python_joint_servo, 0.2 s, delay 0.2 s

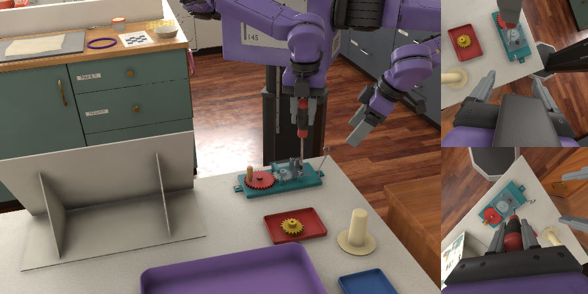R joints 116 -14 70 77 -32 -86 99, 388 171 205, -2 0 -100, -13 99 1, 30. L joints 105 104 69 134 -48 -84 -33, 346 290 167, 6 -49 -87, -99 -12 1, 80. Torso joints 772. Base. Camera 1338 429 730, -76 -39 -52, -43 90 -6
right.servo_j([2.030, -0.253, 1.226, 1.345, -0.555, -1.501, 1.732])
right.gripper.move(0.030)
left.servo_j([1.824, 1.819, 1.212, 2.332, -0.840, -1.468, -0.576])
left.gripper.move(0.080)
torso.move(0.772)
base.move(0.000, 0.000, 0.000)

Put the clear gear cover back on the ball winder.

right.servo_j([1.823, -0.211, 1.413, 1.335, -0.738, -1.734, 0.771])
right.gripper.move(0.020)
left.servo_j([1.824, 1.819, 1.210, 2.332, -0.843, -1.466, -0.577])
